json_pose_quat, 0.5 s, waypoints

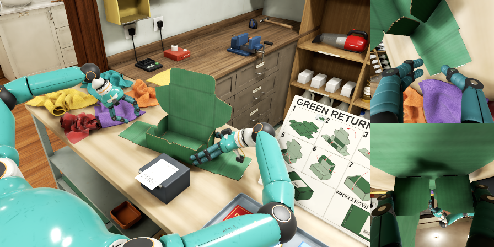R 624 -106 897, -2 85 -53, -100 -3 -1, 126, tips 0 -82 142, 12 80 143, -12 84 141. L 622 230 926, 35 -37 -86, -72 48 -50, 34, tips 0 26 146, 12 -25 147, -12 -25 147. Base. Camera -128 -489 1555, 71 44 -55, 51 -86 -2
{"right": {"position": [0.624, -0.106, 0.897], "rotation": [0.341, -0.629, 0.607, 0.346], "gripper": 0.126, "thumb": [0.000, -0.082, 0.142], "index": [0.012, 0.080, 0.143], "middle": [-0.012, 0.084, 0.141]}, "left": {"position": [0.622, 0.230, 0.926], "rotation": [0.074, -0.440, 0.858, -0.255], "gripper": 0.034, "thumb": [0.000, 0.026, 0.146], "index": [0.012, -0.025, 0.147], "middle": [-0.012, -0.025, 0.147]}, "base": [0.000, 0.000, 0.000]}

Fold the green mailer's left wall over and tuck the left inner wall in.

{"right": {"position": [0.624, -0.105, 0.897], "gripper": 0.121, "thumb": [0.000, -0.069, 0.147], "index": [0.012, 0.069, 0.148], "middle": [-0.012, 0.072, 0.146]}, "left": {"position": [0.627, 0.262, 0.891], "rotation": [0.097, -0.239, 0.902, -0.346], "gripper": 0.035, "index": [0.012, -0.026, 0.147], "middle": [-0.012, -0.026, 0.147]}}
